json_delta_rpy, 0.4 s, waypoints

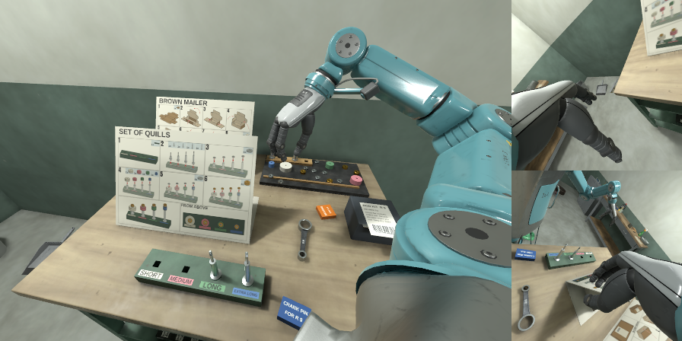R 366 -392 1081, 1 2 -100, 38 92 2, 25, tips 16 27 124, 24 67 125, 7 67 125. L 516 235 1001, 0 0 -100, -100 0 0, 96, tips 15 12 123, 21 -106 124, 4 -106 125. Base. Head -46 36. Camera 156 -63 1312, 56 -58 -59, -72 -70 0

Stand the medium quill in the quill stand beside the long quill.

{"right": {"position": {"x": 59.7, "y": -112.0, "z": -5.1}, "rotation": {"roll": -0.5, "pitch": 0.2, "yaw": -26.8}, "grip": 0.27, "thumb": {"thumb_x": 0.1, "thumb_y": -0.8, "thumb_z": 0.0}, "index": {"index_x": 0.5, "index_y": 0.3, "index_z": 0.0}, "middle": {"middle_x": 0.0, "middle_y": 0.1, "middle_z": 0.0}}, "left": {"position": {"x": 0.2, "y": 0.0, "z": 0.0}, "rotation": {"roll": 0.1, "pitch": 0.0, "yaw": 0.0}}, "head": {"pan": 0.1, "tilt": 0.0}}
